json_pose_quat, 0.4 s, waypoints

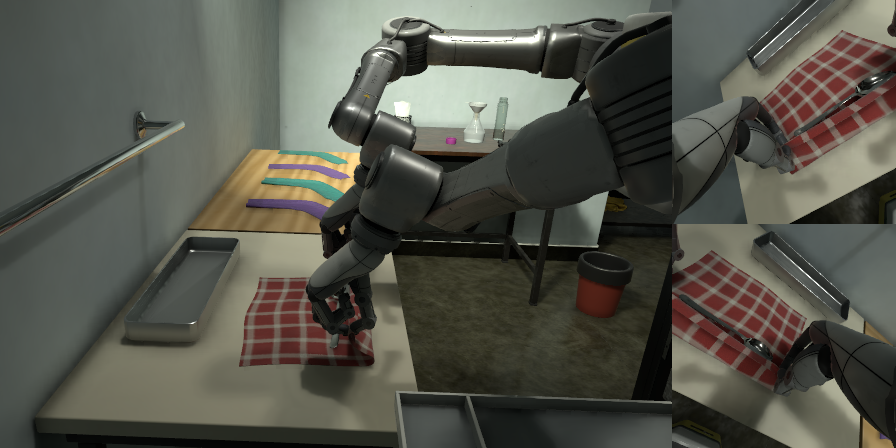R 564 -9 42, -26 0 -97, 97 0 -26, 0, tips 19 46 123, 19 58 123, 7 49 68, -11 47 60. L 567 214 41, -26 1 -97, -97 0 26, 0, tips 19 -45 123, 19 -59 124, 7 -48 68, -11 -46 60. Base. Camera 578 838 438, 2 -94 -35, -100 -3 3
{"right": {"position": [0.564, -0.009, 0.042], "rotation": [0.092, -0.701, -0.701, 0.094], "gripper": 0.000, "thumb": [0.019, 0.046, 0.123], "index": [0.019, 0.058, 0.123], "middle": [0.007, 0.049, 0.068], "ring": [-0.011, 0.047, 0.060]}, "left": {"position": [0.567, 0.214, 0.041], "rotation": [0.091, 0.699, -0.703, -0.094], "gripper": 0.000, "thumb": [0.019, -0.045, 0.123], "index": [0.019, -0.059, 0.124], "middle": [0.007, -0.048, 0.068], "ring": [-0.011, -0.046, 0.060]}, "base": [0.000, 0.000, 0.000]}

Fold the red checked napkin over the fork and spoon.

{"right": {"position": [0.590, -0.009, 0.021], "rotation": [0.085, -0.702, -0.702, 0.088], "thumb": [0.021, 0.061, 0.116], "index": [0.022, 0.045, 0.116]}, "left": {"position": [0.593, 0.214, 0.020], "rotation": [0.084, 0.700, -0.704, -0.087], "thumb": [0.021, -0.062, 0.115], "index": [0.022, -0.044, 0.116], "middle": [0.007, -0.048, 0.069]}}
